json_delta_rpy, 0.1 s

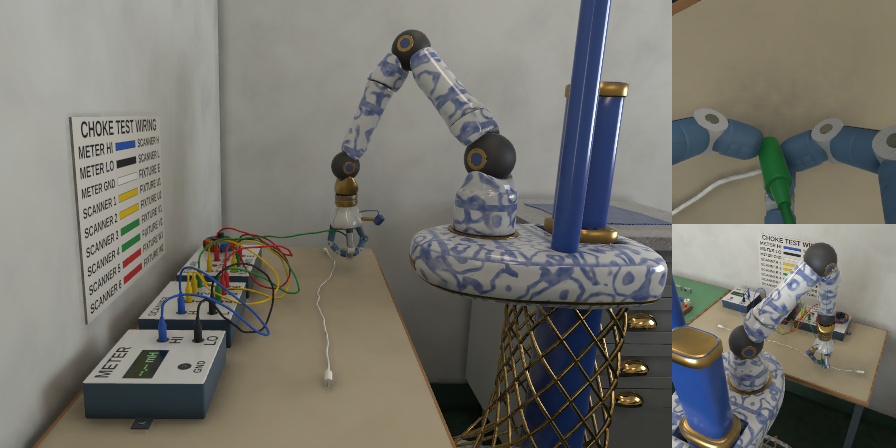R 361 -182 830, -5 -5 -100, 79 61 -7, 6, tips 0 -22 130, 7 2 127, -4 0 128. Base. Camera 443 1138 1210, -4 -98 -21, -100 3 3

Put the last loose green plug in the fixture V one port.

{"arm": {"position": {"x": -0.1, "y": 0.1, "z": 1.8}, "grip": 0.05, "index": {"index_x": 1.0, "index_y": 0.5, "index_z": 1.5}, "middle": {"middle_x": -0.9, "middle_y": 0.8, "middle_z": 1.4}}}
